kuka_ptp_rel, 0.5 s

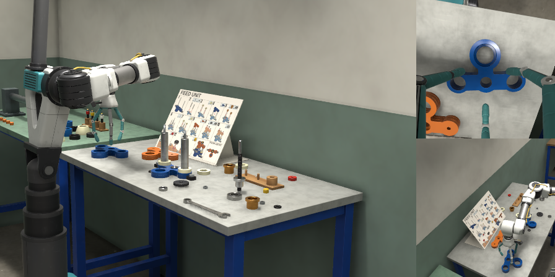R joints 102 -18 -98 84 98 -81 31, 435 310 66, 0 0 -100, 35 94 0, 93, tips 0 -53 200, 46 26 200, -46 26 200. Torso joints 285. Base. Camera -815 -2115 644, 58 79 -21, 81 -59 1

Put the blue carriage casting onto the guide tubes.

PTP_REL {A1 -1.53, A2 0.23, A3 -1.32, A4 0.29, A5 -1.15, A6 1.09, A7 -0.25}
GRIP(93.8)
